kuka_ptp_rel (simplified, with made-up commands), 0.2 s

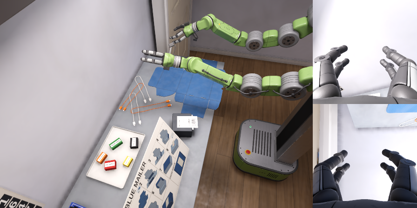R joints -1 36 21 58 162 65 73, 854 -188 227, 87 0 -50, 0 100 0, 80, tips 18 -48 147, 18 48 147, -18 48 147, -18 -48 147. L joints 1 32 32 48 127 17 -92, 877 255 392, 96 20 20, 28 -68 -68, 80, tips 18 48 147, 18 -48 147, -18 -48 147, -18 48 147. Torso joints 686. Base. Camera 492 976 1036, 27 -55 -79, -94 -34 -9

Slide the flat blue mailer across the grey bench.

R: PTP_REL {A1 0.00, A2 0.33, A3 -0.85, A4 0.67, A5 -0.05, A6 0.17, A7 -0.06}
R: GRIP(79.7)
L: PTP_REL {A1 0.69, A2 -1.54, A3 3.32, A4 -3.17, A5 -10.21, A6 -15.42, A7 4.00}
L: GRIP(80.7)
